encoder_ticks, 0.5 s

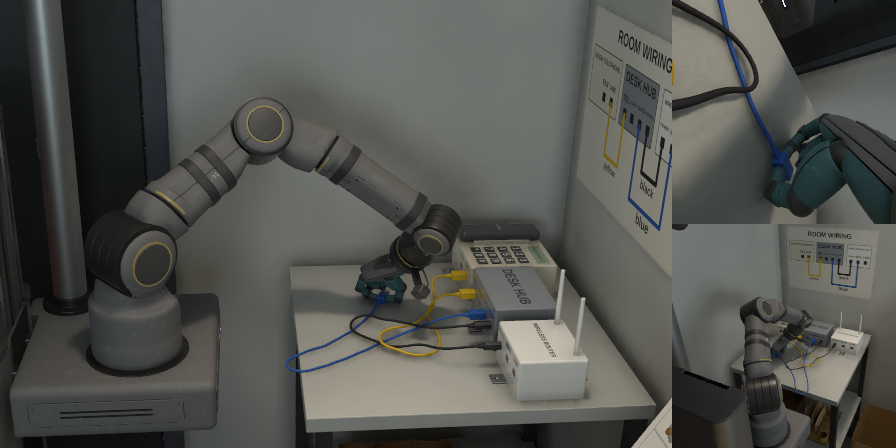R joints -39 53 -41 86 -113 -91 -3, 453 194 0, 19 37 -91, -89 45 0, 4, tips 15 27 90, 16 50 91, 5 36 55. Torso joints 517. Base. Camera 220 -1265 767, 9 92 -39, 100 -9 2
1601,2646,1583,3026,761,1015,2016,4,15,27,90,16,50,91,5,36,55,517,0,0,2048

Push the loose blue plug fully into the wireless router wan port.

1615,2574,1544,3075,765,1010,2070,0,16,35,87,16,42,88,5,37,53,517,0,0,2048
